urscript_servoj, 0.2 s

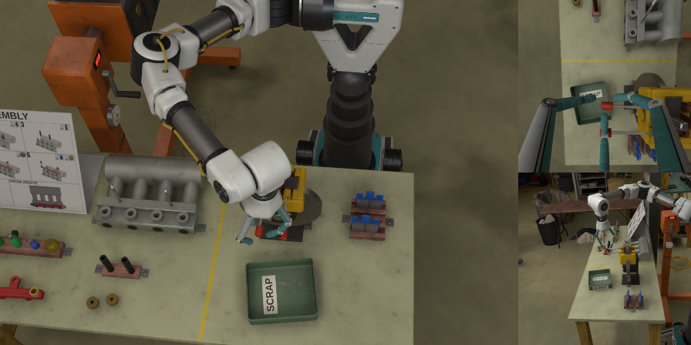R joints 117 34 -106 81 -78 95 72, 593 -163 1008, 0 -14 -99, -89 46 -7, 39, tips 0 -26 199, 23 13 200, -22 13 199. Torso joints 293. Camera 1211 54 2319, -50 -16 -85, -17 98 -8
servoj([2.0414, 0.5952, -1.8587, 1.4192, -1.3539, 1.6561, 1.2554])
rq_move(198)
set_thumb([0.000, -0.026, 0.199])
set_index([0.023, 0.013, 0.200])
set_middle([-0.022, 0.013, 0.199])
set_torso([0.293])

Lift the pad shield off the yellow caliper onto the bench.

servoj([2.0780, 0.6135, -1.8398, 1.4592, -1.3520, 1.6708, 1.2545])
rq_move(209)
set_thumb([0.000, -0.021, 0.199])
set_index([0.018, 0.010, 0.200])
set_middle([-0.018, 0.011, 0.199])
